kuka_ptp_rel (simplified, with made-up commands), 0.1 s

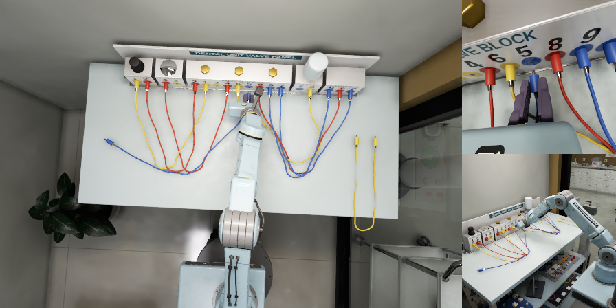R joints -2 47 -7 84 106 6 74, 802 -16 58, 77 1 -64, 0 -100 -1, 13. Torso joints 538. Base. Camera 494 35 1264, 9 1 -100, 5 -100 0

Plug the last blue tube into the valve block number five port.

PTP_REL {A1 0.03, A2 0.02, A3 0.06, A4 -0.03, A5 -0.03, A6 -0.04, A7 0.03}
GRIP(0.4)
